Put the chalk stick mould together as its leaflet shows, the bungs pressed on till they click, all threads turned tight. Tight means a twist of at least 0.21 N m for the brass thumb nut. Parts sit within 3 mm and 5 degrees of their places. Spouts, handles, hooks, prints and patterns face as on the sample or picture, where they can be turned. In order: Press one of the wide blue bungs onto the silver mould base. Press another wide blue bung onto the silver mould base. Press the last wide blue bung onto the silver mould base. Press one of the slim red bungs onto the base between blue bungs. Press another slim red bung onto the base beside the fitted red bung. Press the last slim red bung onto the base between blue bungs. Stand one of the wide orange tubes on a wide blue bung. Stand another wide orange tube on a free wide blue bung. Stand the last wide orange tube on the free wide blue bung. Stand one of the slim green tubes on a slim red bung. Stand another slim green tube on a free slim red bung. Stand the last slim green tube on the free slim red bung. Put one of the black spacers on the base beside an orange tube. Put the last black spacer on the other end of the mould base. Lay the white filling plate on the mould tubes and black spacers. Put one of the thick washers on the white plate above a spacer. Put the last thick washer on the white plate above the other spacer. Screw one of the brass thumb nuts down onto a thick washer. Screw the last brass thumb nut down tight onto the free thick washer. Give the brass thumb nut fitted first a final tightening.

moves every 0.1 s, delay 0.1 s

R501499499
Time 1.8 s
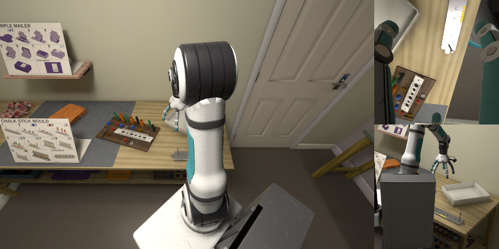C548 R488653401500600500428500431158t500410647i585472647m553573647r447573647l415472647e505539315 E456548

Ri502499499l498499499
Ri510497495l490497495
Ri519494489l481494489
Ri518494489l482494489
Ri516495489l484495489
Ri513496490l487496490
hold
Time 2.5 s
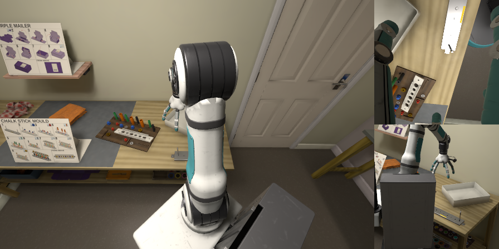C548 R488652401500600500428500431158t500410647i604466636m553573647r447573647l396466636e505539315 E456548

hold
R499500499
R494502495500504500500t500504500m498497500r502497500
R487505490500508500500t500507500m496494500r504494500
R482506487500510500500t500510500m494492500r506492500
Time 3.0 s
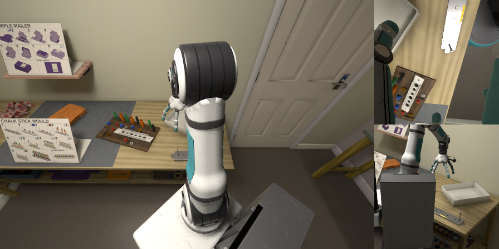C548 R486653400500600500425500434158t500412647i613463629m552571647r448571647l387463629e504539314 E456548

R480507486500511500500t500511500m494491500r506491500
R478508485500512501500t500509500m494491500r506491500
R475510483500513501500t500507500m494491500r506491500
R471511480500516500500t500505500m493491500r507491500
R468513478500518500500t500505500m493491500r507491500
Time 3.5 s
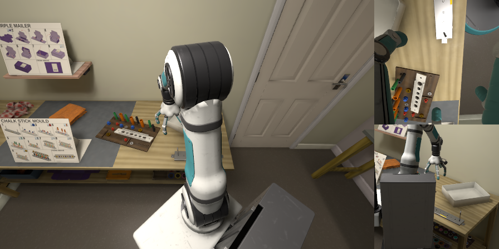C548 R475657393500600500414500450131t500426647i613463629m543559647r457559647l387463629e502539313 E456548

R464514475500519500500t500506500m493491500r507491500
R461515473500520501500t500507500m493491500r507491500
R457516472500522501500t500508500m493491500r507491500
R455517471500524501500t500508500m493491500r507491500
R454518469500524501500t500509500m493490500r507490500
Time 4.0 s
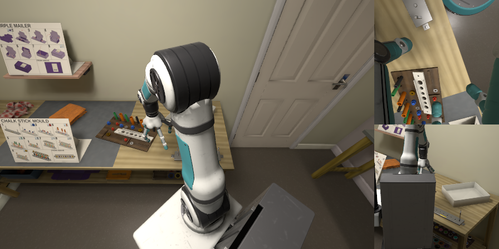C548 R455666380500600500401500484103t500435647i613463629m533546647r467546647l387463629e496539312 E456548

R454518469500525501500t500509500m493490500r507490500
R454518469500525501500t500508500m493490500r507490500
R455517470499524501500t500509500m493490500r507490500
R457516471499523501500t500510500m493490500r507490500
R459515473500523501500t500511500m493490500r507490500
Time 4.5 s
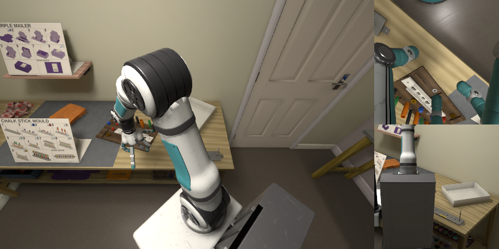C548 R428676363501600500406500533068t500449647i613463629m522531647r478531647l387463629e481544313 E456548

R462514475500522501500t500511499m493490499r507490499
R466513478500520501500t500512499m496495499r504495499
R471512481499517501500t500512500m496495500r504495500
R474510483499515501500t500512500m497496500r503497500
R477508485500514501500t500511500m498497500r502497500
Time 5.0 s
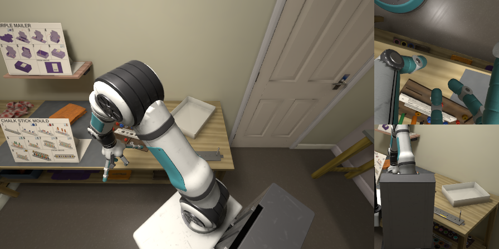C548 R410684351501600500422500563042t500465646i613463629m515521647r485521647l387463629e471548313 E456548

R480507486500513501500t500504498i499500501m497496498r503496498l501500501
R483506488500511501500t500514493i496501503m492488493r508488493l504501503
R486505490500509500500t500502500i499500500m500500501r500499500l501500500
R492503494500505500500t500501500i499500500m499499500r501499500l500501500
Rt500507497i498501502m496495497r504495497l502501502
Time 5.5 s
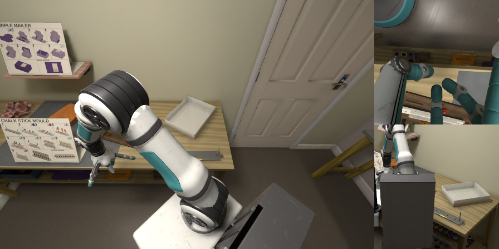C548 R398688344501600500439500579019t500480644i610464631m510514644r490513644l390464631e463553312 E456548

Rt500498502i502499499m502503501r497504502l498499499
Rt500500501i501500500m501500500r499500500l500499500
Rt500495504i502499498m505507503r495506503l498499498
Rt500498502m503504502r497504502
R502498500
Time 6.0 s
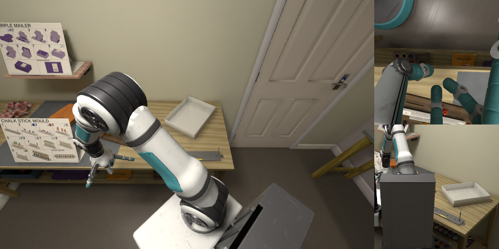C548 R398688344500600500439500579024t500478646i612463630m512516645r488516645l388463630e463553312 E456548

Ri503499497r499502501
hold
hold
hold
Ri502500498 B502504495
B505511486
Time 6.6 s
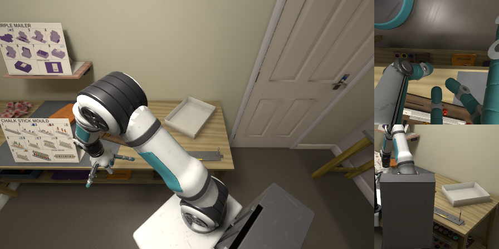C548 R398688344500600500439500579028t500478647i612463630m513518646r487518646l388463629e463553311 E456548

B508520475
B512528465
Ri503499497 B516535455
B519541447
B522547439
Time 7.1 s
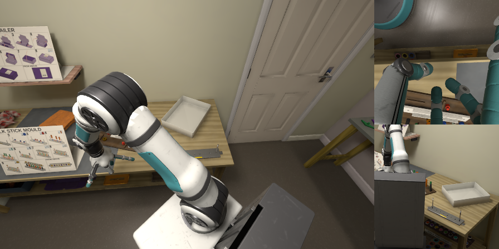C548 R398688344500600500439500579028t500478647i611464631m513518646r487518646l388463629e460553312 E456548

B525552433
B527556427
B529558423
B530560420
B531561419
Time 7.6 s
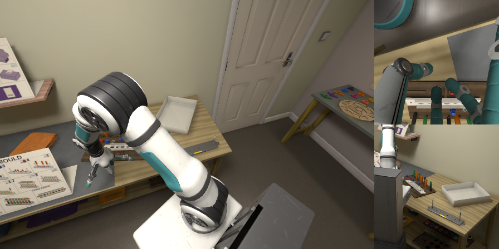C548 R398688344500600500439500579028t500478647i612464630m513518646r487518646l388463629e462553312 E456548

B531562418
B530561420
B529559423
B527555427
B525551432
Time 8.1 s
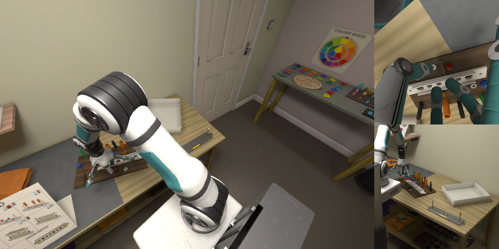C548 R398688344500600500439500579028t500478647i612464630m513518646r487518646l388463629e461553313 E456548

B522546439
B520541447
B516535455
B512528464
B508520474
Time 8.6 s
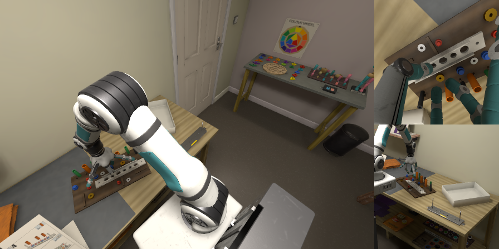C548 R399688344500600500439500579028t500478647i612464630m513518646r487518646l388463629e463553312 E456548

B505511485
hold
hold
hold
hold
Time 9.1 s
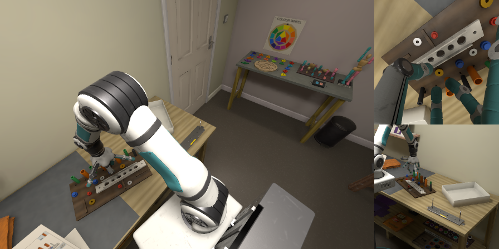C548 R399688344500600500439500579028t500478647i612464630m513518646r487518646l388463629e463553311 E456548

hold
hold
hold
hold
E504501
E521506
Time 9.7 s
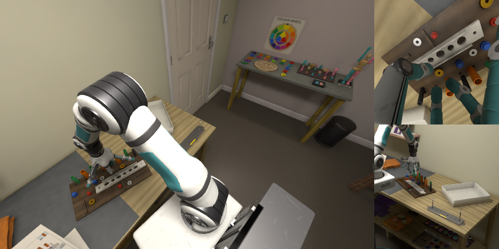C548 R398688344500600500439500579028t500478647i612464630m513518646r487518646l388463629e463553311 E456548

E551515
E586525
E615533
E634538
E638539
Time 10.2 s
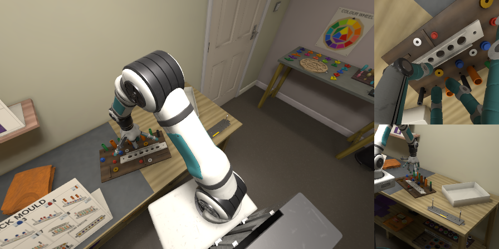C553 R435687369500600500465500594028t500478647i612464630m513518646r487518646l388463629e487551319 E473553

E627537
E603530
E567520
hold
hold
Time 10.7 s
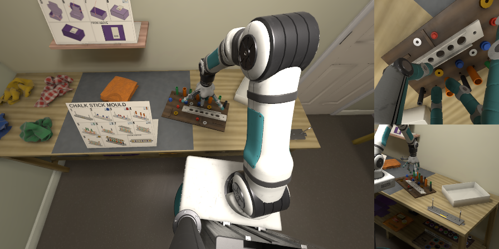C563 R529684382500600500528500596028t500478647i612464630m513518646r487518646l388463629e540549310 E510564

hold
hold
hold
hold
R492497505500504500500
R482496512500508500500
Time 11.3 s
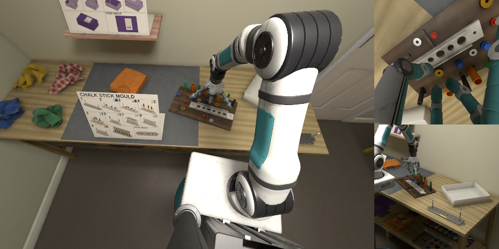C564 R531683382500600500533500594028t500478647i612464630m513518646r487518646l388463629e542549310 E512564

R472495519500512500500
R466493524500515500500
R462493527500517500500
R460494528501518501500
R460495528501519501500
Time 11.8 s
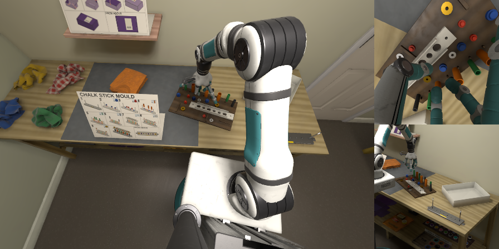C564 R515681393501600499555500584028t500478647i612464630m513518646r487518646l388463629e536554315 E512564

R460495528501519501500
R460497528501518500500
R460499528501518500500
R460503528500518501500
R462510526500517501500
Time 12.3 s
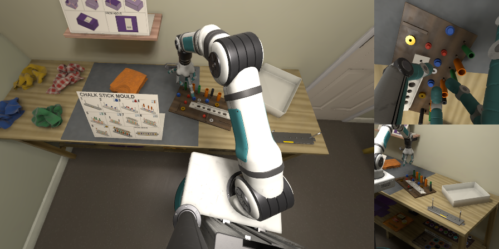C564 R493680409501600500580500560028t500478647i612464630m513518646r487518646l388463629e525567323 E512564

R473526518501512501500
R485540510501507500500
R495548503
R499550500
R501544499501500501500
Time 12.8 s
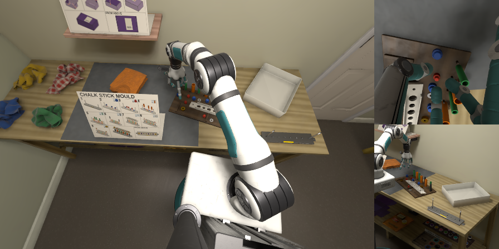C564 R483699416501600499589500546028t500478647i612464630m513518646r487518646l388463629e518588332 E512564

R502536499
R502526499
R501518499
R500508499
hold
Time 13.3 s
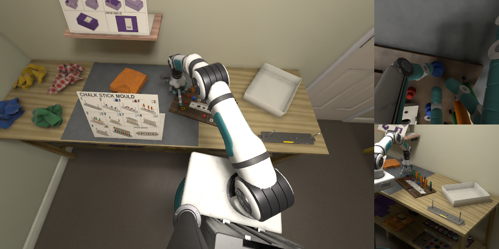C564 R483715416500600500589500546028t500478647i612464630m513518646r487518646l388463629e517599335 E512564

hold
hold
hold
R501505499
R502511499
R502511498
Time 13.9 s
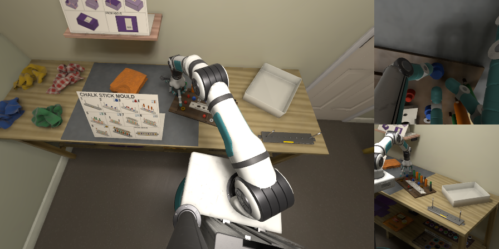C564 R483718416500600500589500546028t500478647i612464630m513518646r487518646l388463629e517601336 E512564

R501507499t500502500i501499499m499499500r501499500
R500504498t500506500m497496500r503496500
hold
R501499499t500506500i501500499m497496500r503496500
Rt500506500m497496500r503496500
